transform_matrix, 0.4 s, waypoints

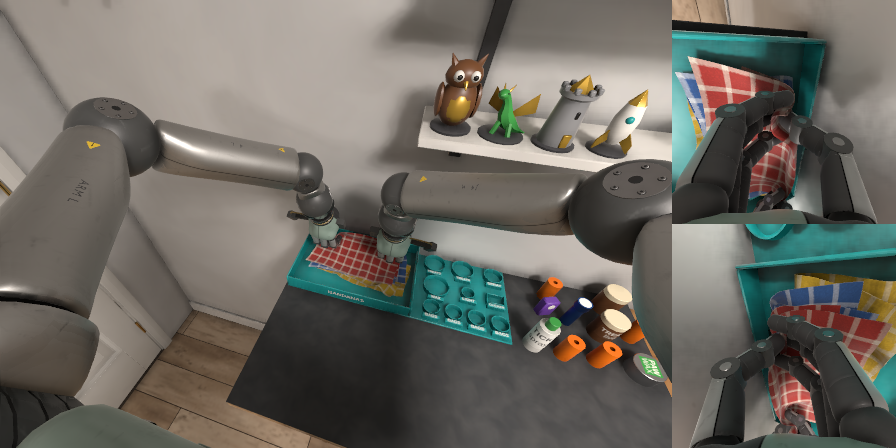R 671 42 60, 43 0 -90, -90 0 -43, 0, tips 0 -8 143, 23 -6 143, 0 7 148, -23 -7 143. L 675 216 59, 44 0 -90, 90 -1 44, 0, tips 0 3 142, 23 0 143, 0 -12 148, -23 0 144. Base. Camera 135 27 650, 69 22 -69, 31 -95 0
right matrix: 0.003 -0.903 0.430 0.671 -1.000 -0.003 0.002 0.042 -0.001 -0.430 -0.903 0.060; gripper: 0.000; thumb: 0.000 -0.008 0.143; index: 0.023 -0.006 0.143; middle: 0.000 0.007 0.148; ring: -0.023 -0.007 0.143
left matrix: 0.008 0.900 0.436 0.675 1.000 -0.007 -0.004 0.216 0.000 0.436 -0.900 0.059; gripper: 0.000; thumb: 0.000 0.003 0.142; index: 0.023 0.000 0.143; middle: 0.000 -0.012 0.148; ring: -0.023 0.000 0.144
base: 0.000 0.000 0.000

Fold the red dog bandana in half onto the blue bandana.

right matrix: 0.003 -0.903 0.430 0.668 -1.000 -0.002 0.003 0.042 -0.001 -0.430 -0.903 0.066; thumb: 0.000 0.003 0.138; middle: 0.000 -0.006 0.143; ring: -0.023 -0.008 0.142
left matrix: 0.007 0.900 0.436 0.672 1.000 -0.006 -0.004 0.217 -0.001 0.436 -0.900 0.065; thumb: 0.000 -0.006 0.137; middle: 0.000 0.000 0.143; ring: -0.023 0.001 0.143
